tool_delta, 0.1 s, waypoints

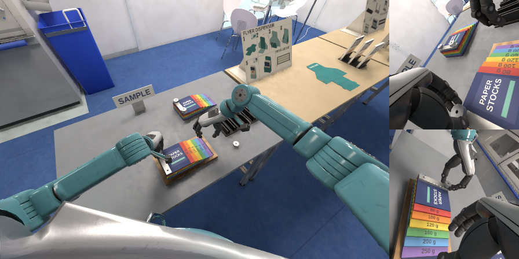R 51 519 372, 0 100 0, -100 0 9, 39, tips 15 20 124, 21 74 126, 4 74 125. L -140 555 315, 0 100 0, -2 0 -100, 20, tips 16 -29 124, 21 -63 125, 4 -64 125. Base. Camera 637, 0 79 61, 100 0 0

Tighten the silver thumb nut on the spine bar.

R500501500500499501501t500500500m500501500 L499500500500499522484t501484495i499511496m500505498 B500500500
